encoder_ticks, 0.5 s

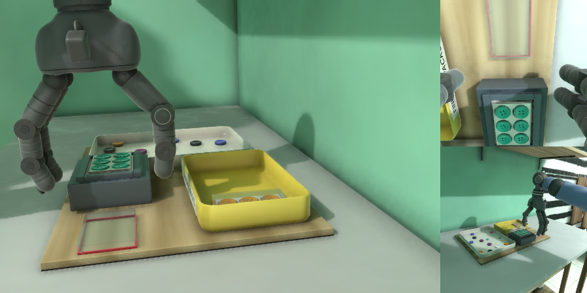R joints 6 -6 25 106 -24 -109 -147, 632 -385 69, 2 0 -100, -82 58 -2, 111, tips 0 -71 177, 15 63 178, -15 62 178. Torso joints 930. Base. Camera 410 -862 219, 62 74 -25, 76 -65 -4
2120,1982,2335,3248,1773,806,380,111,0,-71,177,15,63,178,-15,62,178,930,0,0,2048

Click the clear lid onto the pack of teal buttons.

2122,1981,2415,3247,1744,808,264,76,0,-54,177,15,41,178,-15,40,178,930,0,0,2048
